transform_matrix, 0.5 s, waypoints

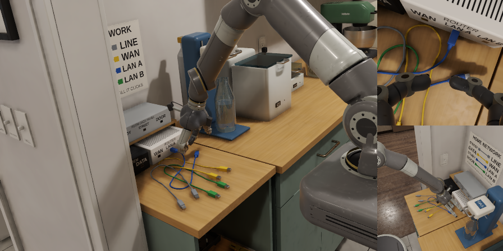R 731 -57 61, 33 5 -94, 33 -94 6, 27, tips 0 -26 158, 30 125 157, 0 24 160, -30 125 157. Base. Camera -203 773 662, 68 -62 -38, -70 -71 -10
matrix: 0.885 0.332 0.327 0.731 0.334 -0.941 0.052 -0.057 0.325 0.064 -0.944 0.061; gripper: 0.027; thumb: 0.000 -0.026 0.158; index: 0.030 0.125 0.157; middle: 0.000 0.024 0.160; ring: -0.030 0.125 0.157
base: 0.000 0.000 0.000

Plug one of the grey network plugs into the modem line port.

matrix: 0.554 0.797 0.240 0.650 0.770 -0.600 0.215 -0.036 0.315 0.066 -0.947 0.060; thumb: 0.000 -0.027 0.158; middle: 0.000 0.025 0.160
